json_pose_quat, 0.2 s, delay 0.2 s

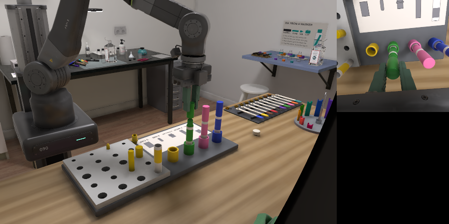R 503 300 180, 0 0 -100, -6 100 0, 21. Camera 1061 -174 464, -75 53 -39, 57 82 1
{"arm": {"position": [0.503, 0.300, 0.180], "rotation": [0.001, 0.028, -1.000, 0.002], "gripper": 0.021}}

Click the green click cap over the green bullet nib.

{"arm": {"position": [0.503, 0.301, 0.158], "gripper": 0.011}}
